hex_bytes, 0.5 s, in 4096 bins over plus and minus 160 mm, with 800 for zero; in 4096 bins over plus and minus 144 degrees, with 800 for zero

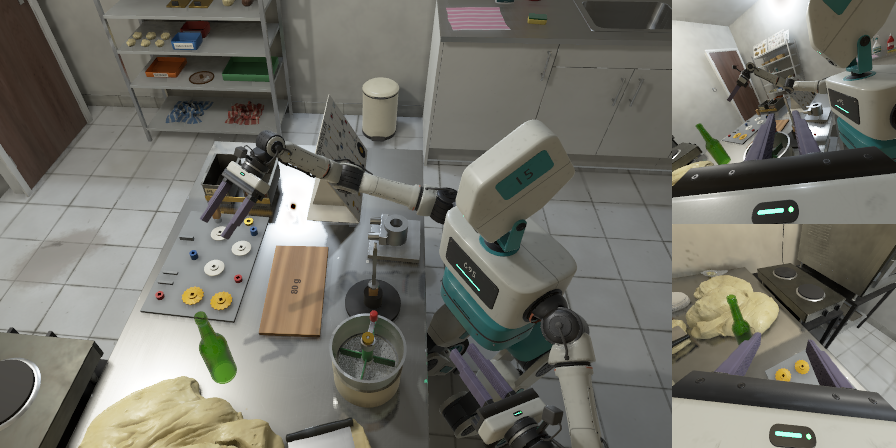R -344 882 854, -57 55 -61, -71 4 70, 85. L 234 882 473, -40 7 92, 91 18 38, 32. Base. Camera 1210, -2 72 69, 100 3 0

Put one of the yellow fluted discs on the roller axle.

502A58CC47757E885256B800800800800800800C08800800800
